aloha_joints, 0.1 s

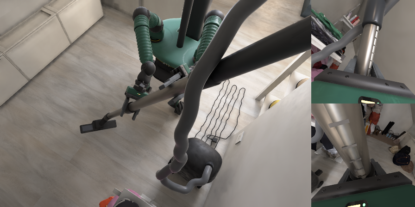R joints -6 40 38 75 101 -39 38, 726 74 641, 81 8 -58, 40 -79 46, 55. L joints -4 14 -20 83 -30 -38 -112, 713 263 1027, 91 -10 41, -30 -83 46, 43. Torso joints 134. Base. Camera 988 375 1514, -41 -23 -88, -55 83 4
[-0.068, 0.247, -0.350, 1.449, -0.520, -0.658, -1.946, 0.39, -0.104, 0.697, 0.662, 1.301, 1.766, -0.675, 0.663, 0.50, 0.134, 0.000, 0.000, 0.000]

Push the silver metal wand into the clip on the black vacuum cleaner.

[-0.015, 0.259, -0.355, 1.351, -0.678, -0.686, -1.825, 0.30, -0.148, 0.726, 0.695, 1.215, 1.790, -0.693, 0.624, 0.42, 0.135, 0.000, 0.000, 0.000]
